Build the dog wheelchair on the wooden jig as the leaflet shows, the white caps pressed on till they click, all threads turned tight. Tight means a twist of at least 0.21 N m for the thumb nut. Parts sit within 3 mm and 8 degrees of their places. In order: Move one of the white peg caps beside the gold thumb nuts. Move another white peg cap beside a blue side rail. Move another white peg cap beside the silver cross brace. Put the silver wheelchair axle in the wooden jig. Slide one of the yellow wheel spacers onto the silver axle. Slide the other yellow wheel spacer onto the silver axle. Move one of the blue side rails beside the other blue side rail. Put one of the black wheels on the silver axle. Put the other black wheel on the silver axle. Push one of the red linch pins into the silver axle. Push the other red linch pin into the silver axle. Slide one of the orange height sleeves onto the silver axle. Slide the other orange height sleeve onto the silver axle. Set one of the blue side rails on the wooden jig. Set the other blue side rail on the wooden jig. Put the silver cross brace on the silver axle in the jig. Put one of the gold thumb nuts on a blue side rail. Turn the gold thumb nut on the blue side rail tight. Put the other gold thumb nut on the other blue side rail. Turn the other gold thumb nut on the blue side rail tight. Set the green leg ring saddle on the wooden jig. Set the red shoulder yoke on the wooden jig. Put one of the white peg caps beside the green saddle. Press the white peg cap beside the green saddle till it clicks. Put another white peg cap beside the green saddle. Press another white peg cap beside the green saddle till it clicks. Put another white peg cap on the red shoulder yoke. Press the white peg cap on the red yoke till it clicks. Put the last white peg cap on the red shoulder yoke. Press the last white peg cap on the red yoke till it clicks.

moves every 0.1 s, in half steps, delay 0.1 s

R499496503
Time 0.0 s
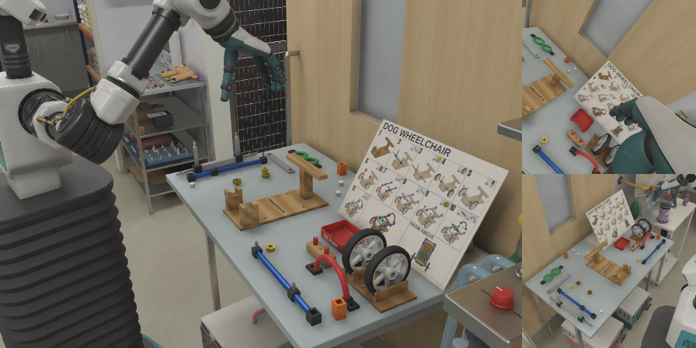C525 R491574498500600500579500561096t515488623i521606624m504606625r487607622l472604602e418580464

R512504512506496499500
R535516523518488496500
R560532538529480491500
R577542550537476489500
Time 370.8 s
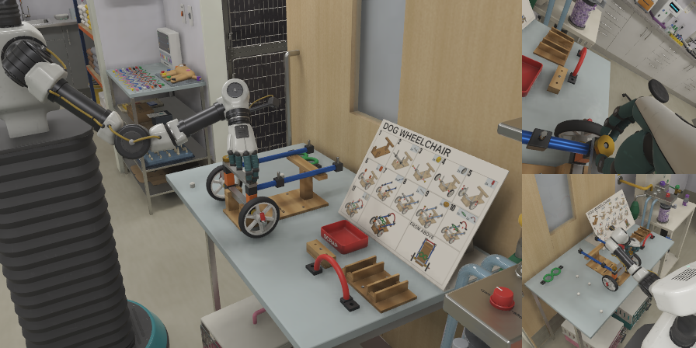C525 R487646548501600499512499401023t514527624i523565625m506565625r490542556l478542551e407624568

Rt503509498i499495499m500493498
Rt502510498
R498496501502494499500t501505499i500498500m500497499
R498496501502484499500t500499500i500501500m500501500
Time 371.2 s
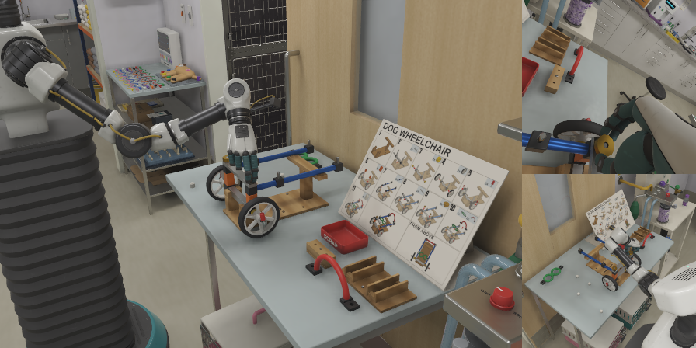C525 R487646548500600499511499401023t515527624i523565625m506565626r490543556l478542551e407624568

R498496501500462500500t500497500i500502500m500503500
R498496501500436500500t500495500i500505500m500505500
R496498500500414500500
R496496500500398500500t500498500m500504500r500499502l500499501
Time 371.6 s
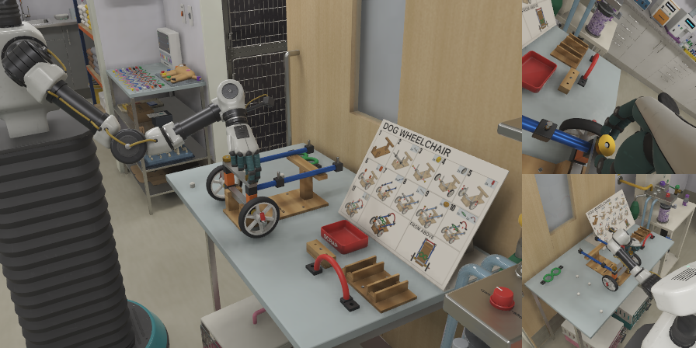C525 R487646549500600500535500406028t515525624i523567625m506568626r490543556l478542551e403627563

R496494500500392500500t500499500i500502500r500499504l501498503
R498494501500390500500r500497505l501498506
R498496501500392500500r500499506l501498505
R497496504500392500500i500501500l500500502
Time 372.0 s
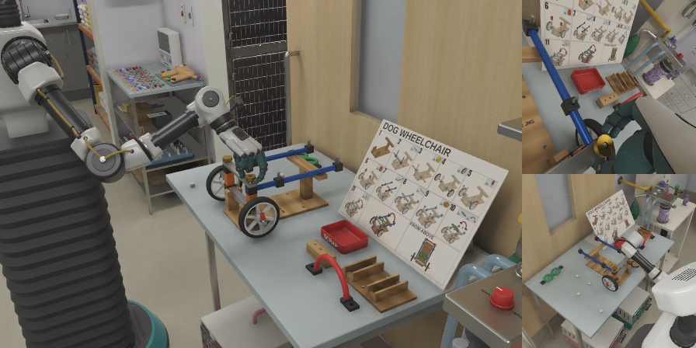C525 R487646548500600499593500462034t515522624i523571625m506572626r490540560l479540555e391626534

R497496504502394499500r500501503l500500502
R497494504502402499500r500500502l500500502
R498494501502408499500r500500502
R500496500502412499500r500500502l500500502
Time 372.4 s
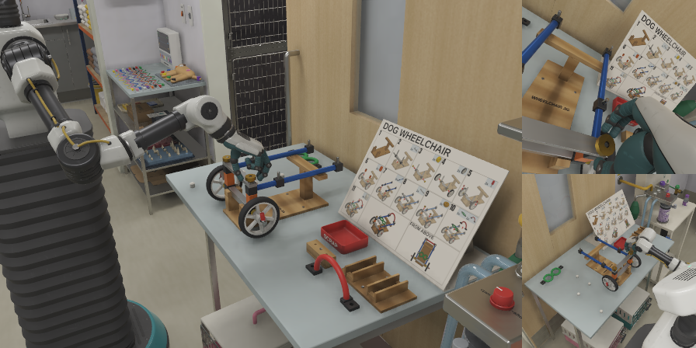C525 R486646549500600499597500525035t515522624i523572625m506572626r490541564l478539558e388614518

R502496499503416501500
R502496499501416502500
R500496500500412500500
R498496501500410500500t500504500i500495500m500494499
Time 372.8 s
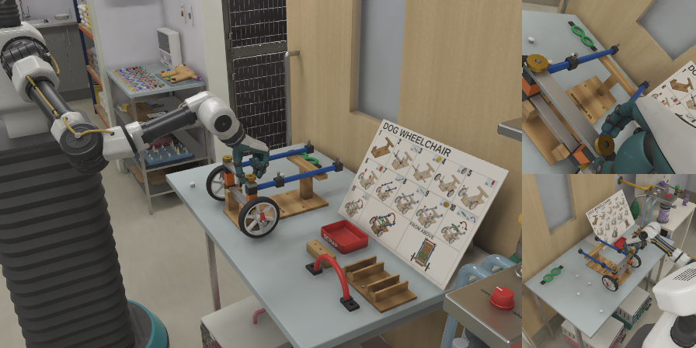C525 R487646548500600500566501575035t515522624i523572625m506572626r490541566l478539559e394609520

R499496503500414500500
R498496505500422500500
R495496504500458500500t500503500i500496500m500497500
R495496503497500499500t500503500
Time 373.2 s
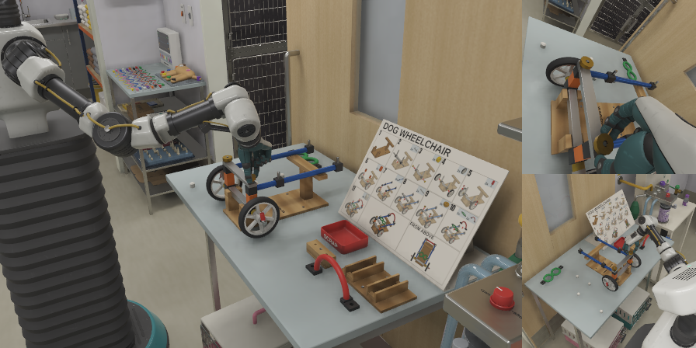C525 R487646548500600500514500599027t515525624i524567625m506566625r490541566l478539560e409606536

R494496496497544499500t501501500i500499500m499500500
R494496496499570498500t501506499i500499499m500498499r500500499l501500499
R495496498500584500500t502510497i499496498m500496498r500500497l501500497
R496496502500588500500t501511497i499494498
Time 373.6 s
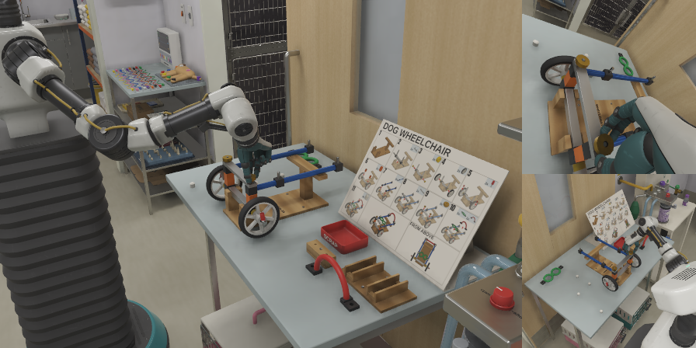C525 R487646548500600499533501595025t515526624i524566625m506565625r490541566l478539559e403608529

R497496504502590499500t501510498i499493499m500494498r500500497
R498494505501588497500r500500497l501500498
R498494505501586497500t502509498i499494499l501500498
R498496505501588497500t503510497r500500497l500500498
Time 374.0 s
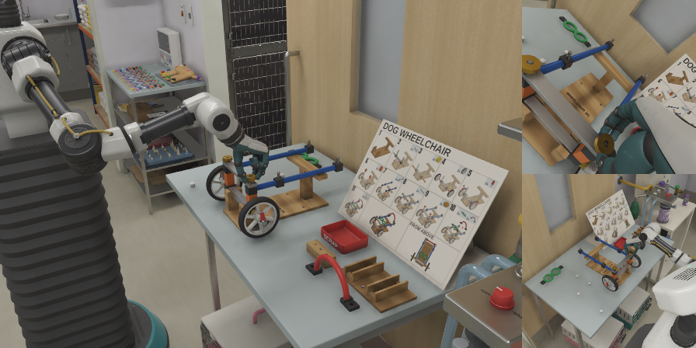C525 R487646548500600499581501559022t514528624i524565625m506565625r490541562l479539556e391609517

R497496504502594499500r499500497l500500498
R499496503500602500500t503510498l500500498
R500496504500608500500r500501497l500501498
R500496504500610500500
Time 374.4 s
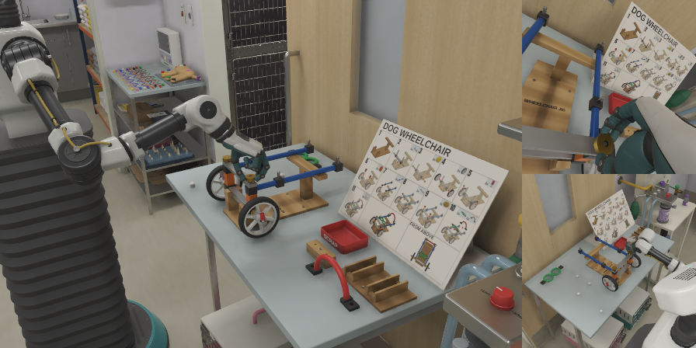C525 R487646548500600500599500489022t515527624i524565625m506564625r490540559l479540553e389624529

R500496504498612501500
R499496503498610501500r499501499l500501499
R500496504498610501500
R499496503498606501500t502510498i500496499m500497499r499501499l500501499
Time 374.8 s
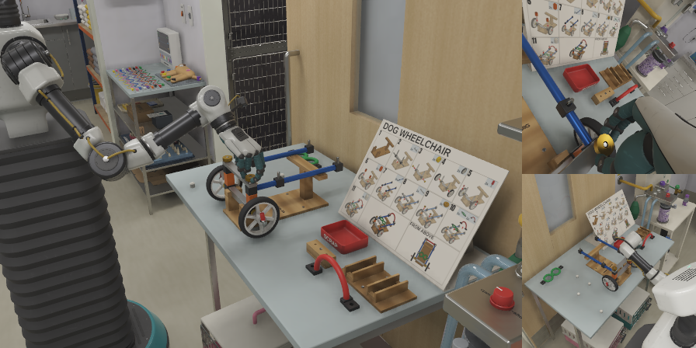C525 R486646548501600501571500430022t514527624i523565625m506564625r490541557l479541552e396630550

R499496503498598501500t502509498i500497499r500501499
R499496503498564501500t501504499i500499499m500499499
R499496503499518503500t501500500i499500500m500500499r500499500
R498496501501470502500t501498500i500502500m500502500r500499501l500500501
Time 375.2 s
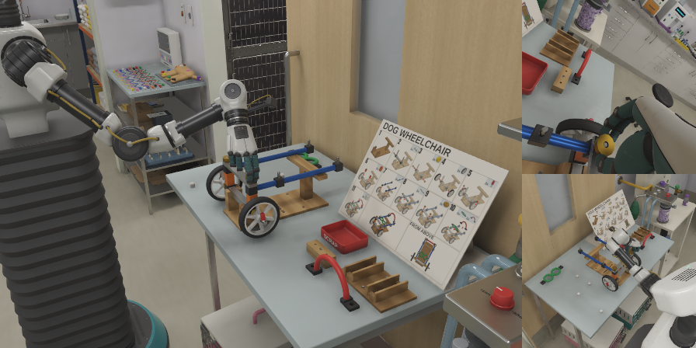C525 R487646548501600500516500401023t513527624i524565625m506564625r490542556l478542551e406625566

R498496501500436500500t501496500i500505500m500504500
R496496502500412500500t501495500i500506500m500506500r500499502
R496496502498398501500t501496500m500506500l501497503
R496494502498392501500t501498500r500499506l501498504
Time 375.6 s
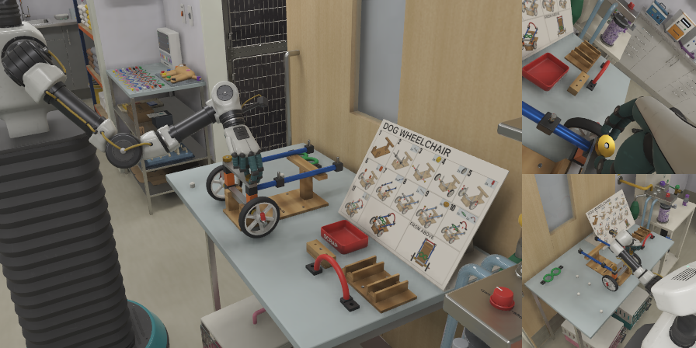C525 R487646548500600500550500413031t514523624i524569625m506568624r490541557l478542552e400629558

R496496502500390500500t501500500m500501501r500499505l500499503
R497496504502390499500m500500501l500500502
R497496504503390501500r500500502l500500502
R497496504501396502500r500500502
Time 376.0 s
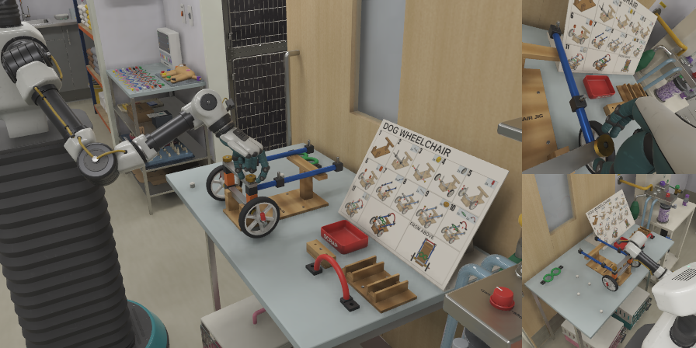C525 R487646548500600499596499472036t515521624i523571625m506572625r490540563l478540556e390626533

R498494501500402500500r500500502l501500502
R498496501502408499500r500500502l501500502
R500494500502412499500
R502496499503416501500
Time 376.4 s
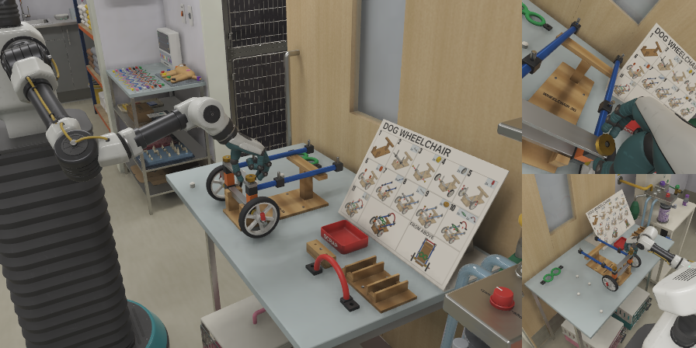C525 R486646549500600499592501540035t515521624i523571625m506572626r490540565l479539558e388611517

R502496499501416502500l500500501
R499496503500410500500
R499496503500410500500t500505500i500496500m500495500
R499496503500416500500
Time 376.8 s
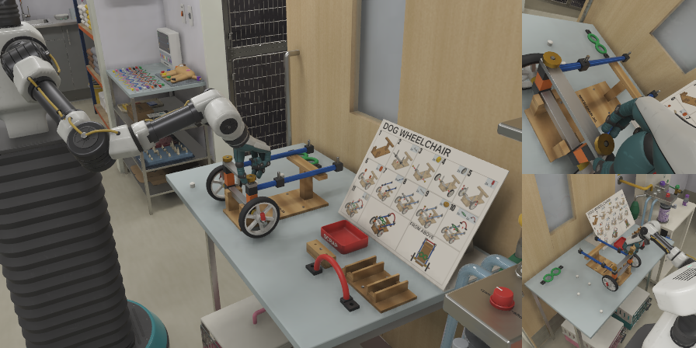C525 R487646548500600499553501585035t515521624i523571625m506572625r490540566l479539559e397609523

R497496504500424500500i500496500m500494500
R495496504500458500500t500504500i500496500
R495496503500500500500t500501500i500499500m500499499
R495496498497544499500t500507498i500498499m500497498r500501499l500500498
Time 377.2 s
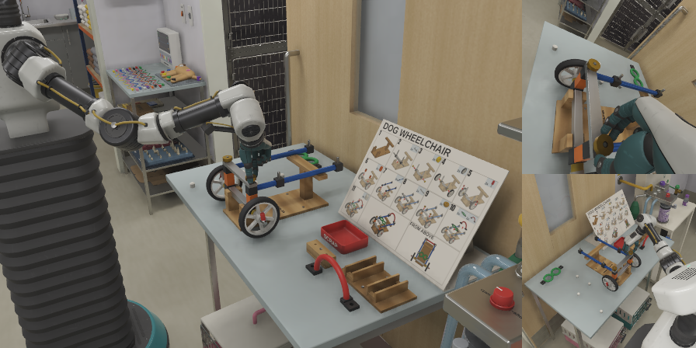C525 R487646549500600500508500600026t515525624i523567625m506566626r490540566l479539560e411605538

R494496496499572498500t501511497i500497499m500496498r500500497l501500497
R493496499500584500500i499496499
R495496503502588499500t502509498i499495499m500495499r500500497l501501497
R495496504502588499500i499493498m499494498r500500497
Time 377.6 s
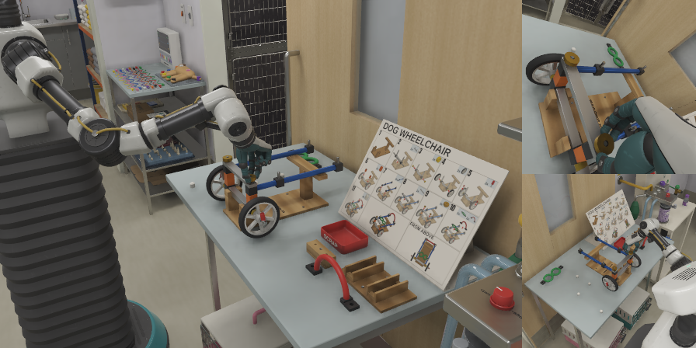C525 R487646548500600499547501588022t514529623i524567625m506565624r490540563l479539557e399609525

R496494506501586497500l500500498
R498496505501586497500t503509498r500500497l500500498
R498496505500590500500i499494499l500500498
R497496504500596500500t504510498r500501497l500501498
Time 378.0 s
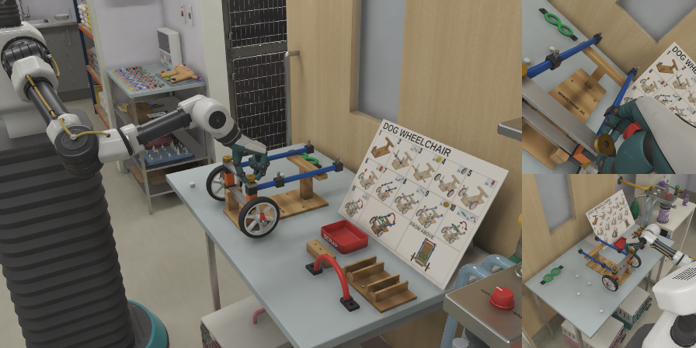C525 R487646548500600500592500540021t514528624i524566625m506564624r490540560l479540554e388612517

R500496504499604498500
R500496504499608498500
R499496503499610498500r500501498l500501498
R499496503500610500500
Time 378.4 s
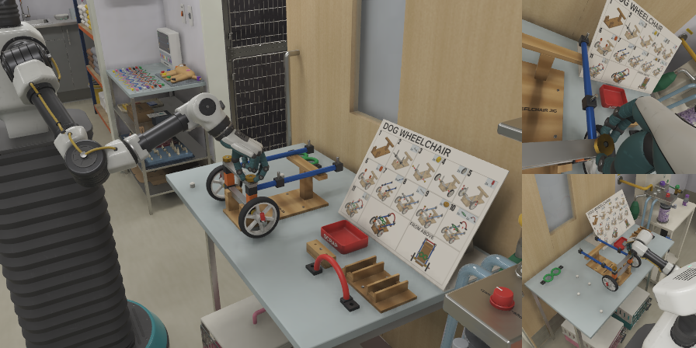C525 R487646548500600500596500470021t514528624i523566625m506563624r490541558l478541552e391627536

R500496504500612500500
R500496504498612501500r499502499
R500496504498606501500
R500496504498596501500
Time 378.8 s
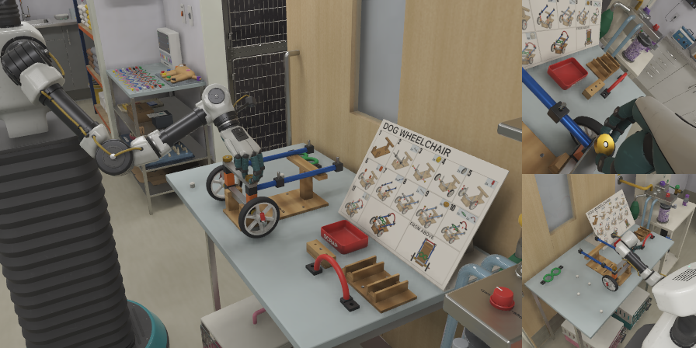C525 R486646548500600501556501417021t514528624i523565625m505563624r490542556l478542551e399630556

R499496503498570501500
R499494503498536501500
hold
hold
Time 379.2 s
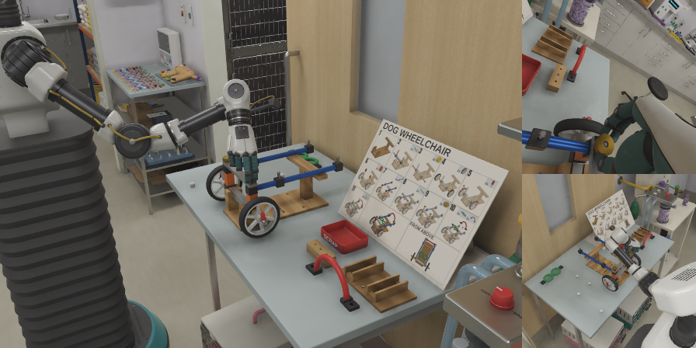C525 R487646549500600500511500401021t514528624i523565625m505563624r490543556l478542551e407623568

R498496501499490498500t503507499i500496499m500497500
R499496503499476498500t501502500i500499500m500499500
R499496503500450500500t500499500i500501500m500501500
R499496503500426500500t499497500i500503500m500504500
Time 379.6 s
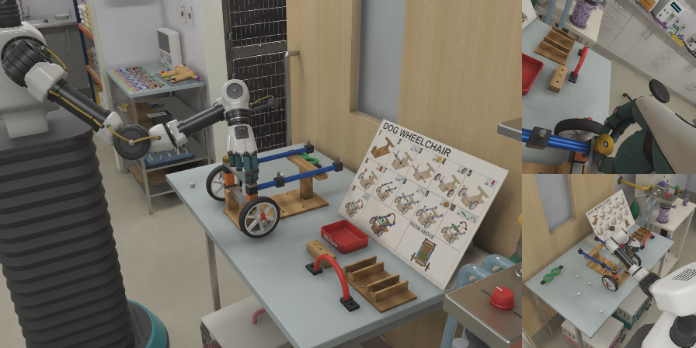C525 R487646549501600500517500402022t515528624i524566625m505563625r490543556l478542551e406625566

R500496500500406500500t500495500i500505500m500505500
R498496501500394500500
R496494500499390498500i500502500
R496494502499390498500m500502500r500499502l500499501
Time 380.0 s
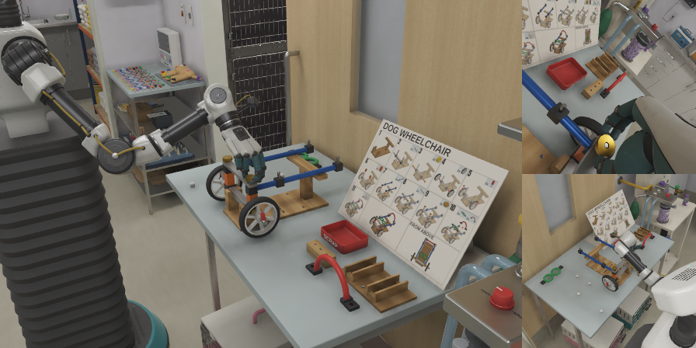C525 R487647548500600500570500429031t514523624i524571625m505568625r490543556l478542551e397630551

R496496502500390500500t500499500i500501500m501502500r501497503l501497503
R496496502500392500500i500501500m501503500r500499505l501498505
R496494502502398499500r500499504
R499494503502404499500t501499500r500501505l500500502
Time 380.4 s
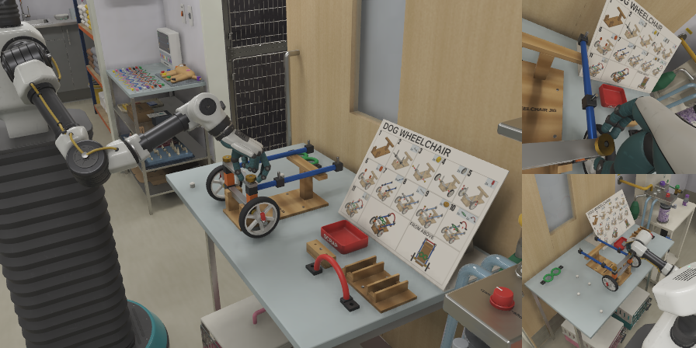C525 R487647548500600499600500497034t514522624i524572625m506571625r490541559l479539553e388621525

R501496502502410499500r500499505l500501503
R500496500500412500500
R501494497500416500500r500499503l500500503
R500496500501414502500
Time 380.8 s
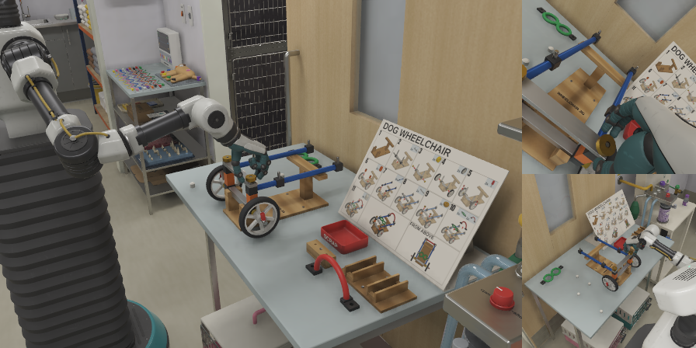C525 R486647549500600499581500558036t515522624i524572625m506572625r490540565l478540557e390609517

R499496503500410500500t500501500i500499500l501499502
R499496503500412500500t500505500i500495500m500496500
R499496503500416500500
R495496504500436500500i500495500
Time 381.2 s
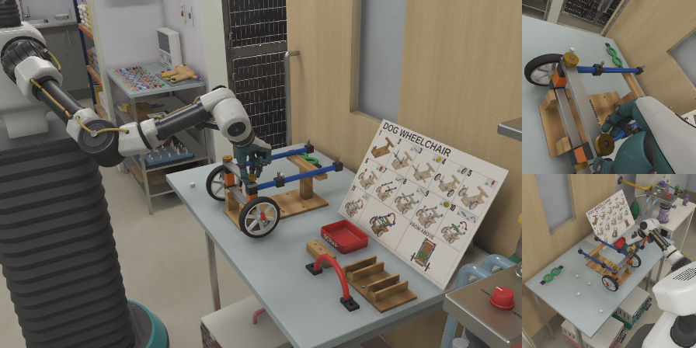C525 R487646548500600500535500594033t515523624i524571625m506571625r490540566l479539560e403609529

R494496505500474500500t500504500i500499500m500496500
R496496500497518499500t500502499i500499499m500499500
R496496495497556499500t500508498i500497499m500498499r500500498l500500498
R495496498500578500500t501512497i499495499m500497499r500500497l500500497
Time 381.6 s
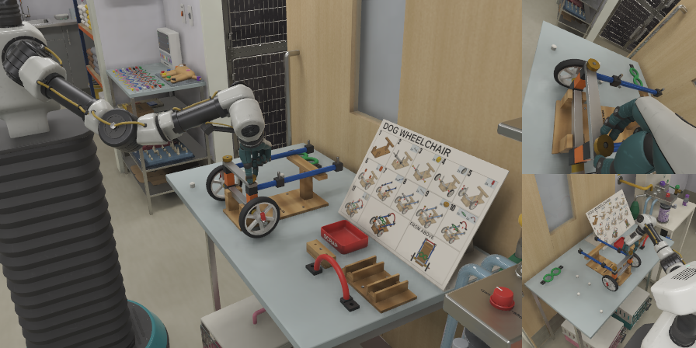C525 R487646549500600500513500599027t515525624i524567625m506566625r490540566l479539560e409606536

R494496501502588499500t501509498l501500497
R496496502502588499500t501508498i499494498m500495498r500500497l501500497
R497496504499586498500r500500497
R500496504499584498500l500500498
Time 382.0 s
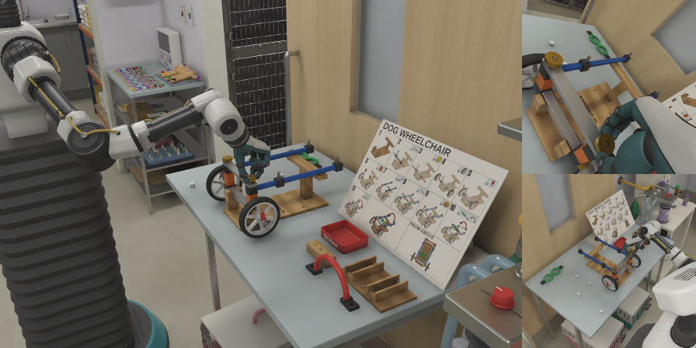C525 R487646548500600500565500576023t514529623i524566625m506567625r490540563l479539557e394609520

R499496503501588497500t502508498i499495499r500500497l500500498
R499496503501592497500t503507498m500496499l500500498
R499496503500598500500t503508498r500500497l500501498
R499496503500604500500l500501498
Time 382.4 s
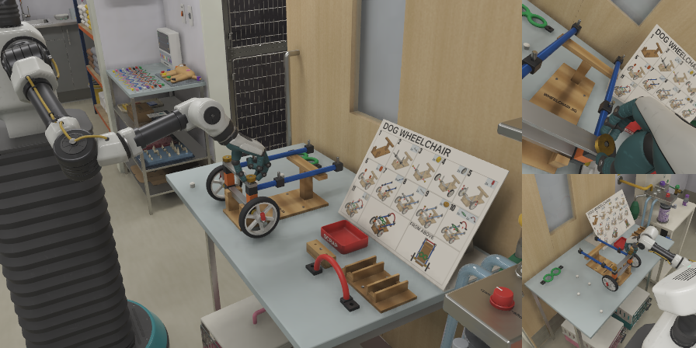C525 R487647548500600500597500526023t515529623i524566625m506567624r490540560l479539554e388613518

R499496503500608500500t502509498i499493498m500495498r500501498
R499496503500610500500l500501499
R499496503500612500500
R498496501498610501500t501510498i499494499m499496499r499501499l500501499
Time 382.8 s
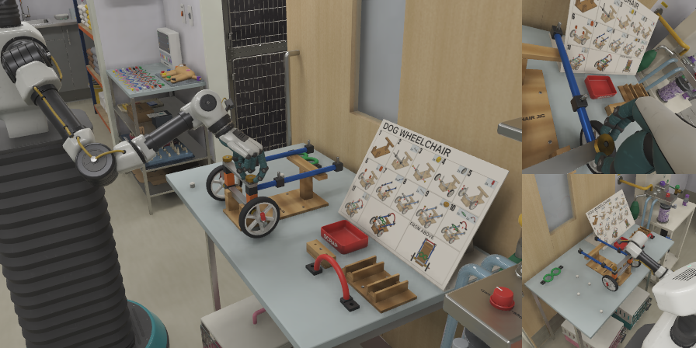C525 R487647548500600501584500446023t515528624i524565625m507566624r491540557l479541552e394630546

R498496501498610501500
R498496501498602501500
R496496502498586501500t501509498i499496499m500497499r500501500
R496496502t501503500i500499500m500499500
